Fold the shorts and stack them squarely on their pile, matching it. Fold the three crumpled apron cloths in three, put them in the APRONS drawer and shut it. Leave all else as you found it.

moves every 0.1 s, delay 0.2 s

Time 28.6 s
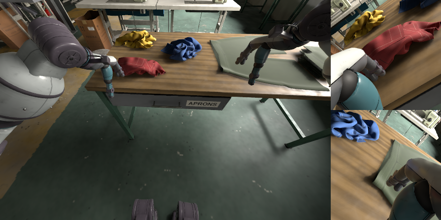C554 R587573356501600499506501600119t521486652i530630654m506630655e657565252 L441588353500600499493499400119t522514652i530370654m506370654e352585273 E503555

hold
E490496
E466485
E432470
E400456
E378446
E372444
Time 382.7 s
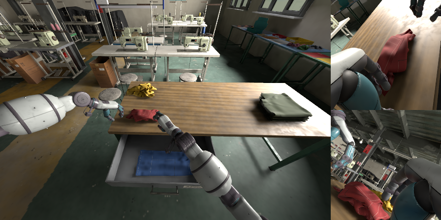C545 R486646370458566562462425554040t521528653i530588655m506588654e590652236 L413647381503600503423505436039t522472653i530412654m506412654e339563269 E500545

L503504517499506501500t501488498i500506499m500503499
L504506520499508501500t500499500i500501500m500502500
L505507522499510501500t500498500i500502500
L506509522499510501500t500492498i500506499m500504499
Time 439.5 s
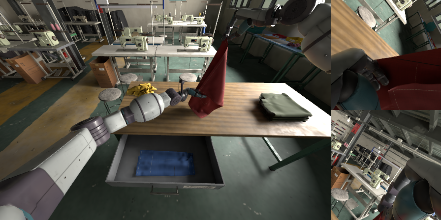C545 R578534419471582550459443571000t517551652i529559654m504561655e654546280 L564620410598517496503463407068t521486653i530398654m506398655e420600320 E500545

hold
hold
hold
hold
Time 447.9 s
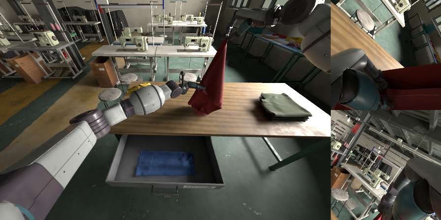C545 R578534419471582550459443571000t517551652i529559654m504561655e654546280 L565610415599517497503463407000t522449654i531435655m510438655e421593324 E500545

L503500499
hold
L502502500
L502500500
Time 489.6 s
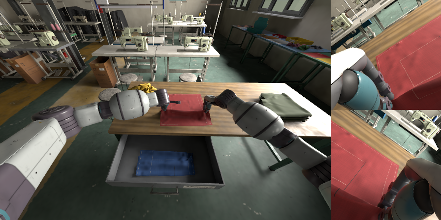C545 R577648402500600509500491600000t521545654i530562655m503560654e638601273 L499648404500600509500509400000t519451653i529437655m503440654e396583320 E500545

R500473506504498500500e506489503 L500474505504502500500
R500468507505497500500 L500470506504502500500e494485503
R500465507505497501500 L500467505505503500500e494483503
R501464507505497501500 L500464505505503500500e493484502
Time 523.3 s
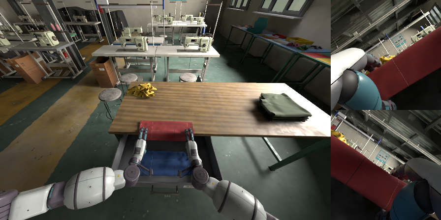C545 R538681347502573568502432573096t525541654i532654641m505661647e624635218 L462682349503574567497567426094t525459654i533347642m506341648e360616255 E500545

R500503500
hold
L500501500
hold
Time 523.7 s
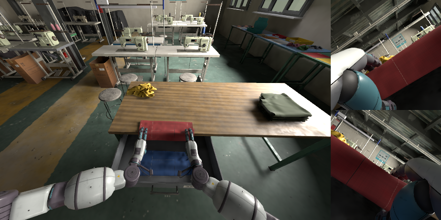C545 R538681347502573568502432573096t524541654i532654641m505661647e624635218 L462683350503574567497567426095t525459654i532347642m506340647e360617255 E500545

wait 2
R500502502 L500501502
R500503504 L500501504
R501503506 L500501506
R501502507 L500502507
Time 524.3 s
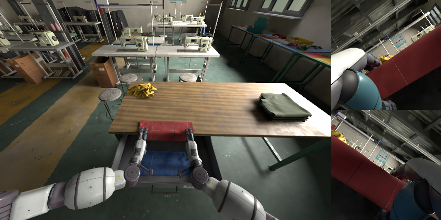C545 R538681348502573568502432573096t524541654i532654641m505661647e624635218 L462683350503574567497567426095t525459654i532347642m506340647e360617255 E500545

R501502507 L500502507
R500502507 L501502507
R500503507 L501502507
R501503507 L500502507
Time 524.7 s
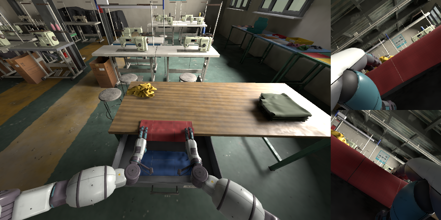C545 R538681350502573568501432573096t524541654i532654641m506661646e623636219 L462683352502574567497567426095t525459654i533346642m506340647e361617256 E500545

R501502507 L500502506
R501503507 L500502507
R500503507 L501502507
R501503507 L500502507
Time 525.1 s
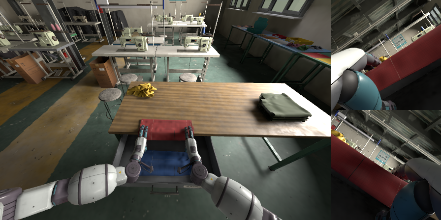C545 R538681352502573568501432573096t524541654i532654641m506661647e622636221 L462683355503574568497568426095t525459654i532346641m506339647e362617257 E500545

R501503507 L500502506
hold
hold
hold
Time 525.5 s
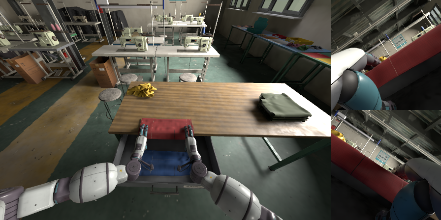C545 R538682355502573568501432573096t524541654i532654641m506661646e622637222 L462683357502574568497568426096t525459654i532346641m506339647e362618257 E500545

hold
hold
R501501503 L500500503
R501498505 L500497504
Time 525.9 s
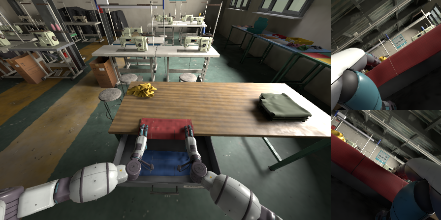C545 R538682355502573568502432573097t524541654i532654641m506661646e622637222 L462683357503574568497568426096t525459654i532346641m506339647e363618258 E500545

R501496507 L499495506
R501494508 L499492506500500500500
R501491507 L499490505
R500489505 L500489503
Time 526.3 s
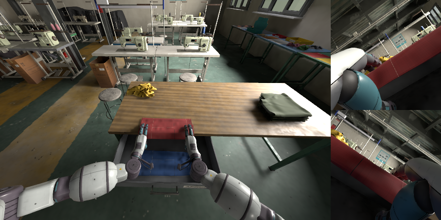C545 R539680357502574568502432574094t524541654i532653642m506659648e622636224 L462681358502574567497567426094t525459654i532347642m506341648e362617258 E500545

R500489502 L500489502501500499500
R500489500501500500500 L500489500502500499500
R501488500503500500500e504497500 L499489499503500500500e497496501
R500488500504500500500e504497500 L499488499503500500500
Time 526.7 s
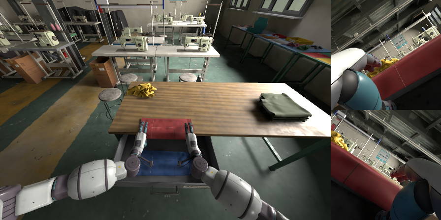C545 R539675358502574567502432574094t525541654i532653642m506658648e623636225 L462676360503573568498568427094t525459654i532347642m506341648e361616258 E500545

R500488500503500500500 L499488500503500500500
R500489500503500500500 L500488500503500500500
R501488499503500500500 L500488499504500500500
R501488499504500500500 L499489499504500500500
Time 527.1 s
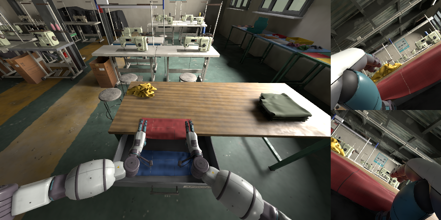C545 R539671358502571570502429571094t525541654i532653642m506658648e624635225 L462672360503570571497571430094t525459654i532347642m506341648e360614258 E500545

R501488499504500500500 L499489498504500500500
R500489498504500500500 L500489498504500500500
R500490498504500500500 L500490498504500500500
R500491498504500500500 L500491499504500500500
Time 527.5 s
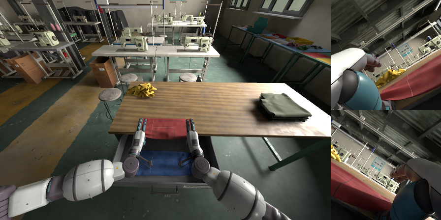C545 R539666358502567574502426567094t525541654i532653642m506658648e624635224 L461667359503566575497575434094t525459654i532347642m506341648e359614257 E500545

R501493499503500500500 L500493499
R500495500502500500500 L500495499502500500500
R500497500
hold
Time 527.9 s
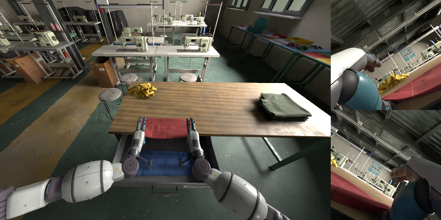C545 R539662357502564577502423564094t525541654i532653642m506658648e624635222 L462663359503563578497578437094t525459654i532347642m506341648e359614256 E500545

hold
hold
hold
hold
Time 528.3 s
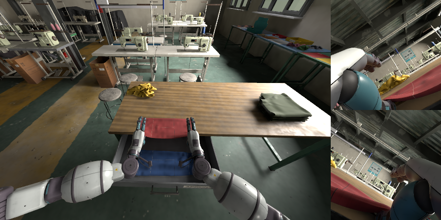C545 R539661357502563578501422563094t525541654i532653642m506658648e624635222 L461663359503562578497578438094t525459654i532347642m506341648e359614256 E500545

hold
hold
Lt500494500i499509505m500514505
Li498518509m500520508
Li499518509m499520507
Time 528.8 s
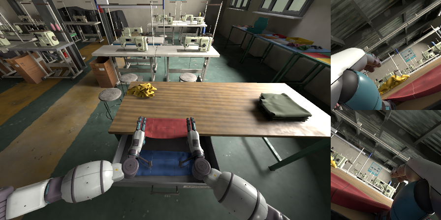C545 R539662357502563578501422563094t525541654i532653642m506658648e624635222 L461663359503562578497578438093t525459654i532347642m506342648e359614256 E500545

Li500519507m498520505
Li503519506m498520504
Li503520505m499520502
Li501520503m500520501
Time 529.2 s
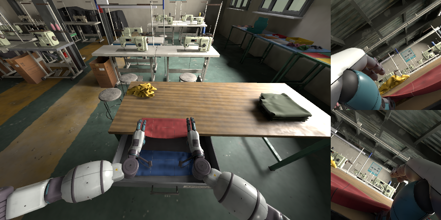C545 R539662357502563578502422563094t525541654i532653642m506658648e624635222 L461663359503562578497578438062t525453654i531371653m504369657e359614256 E500545

Li499520502m501520500
Li498520500m501520498
Li499519499m501519497
Li499519498m501519496
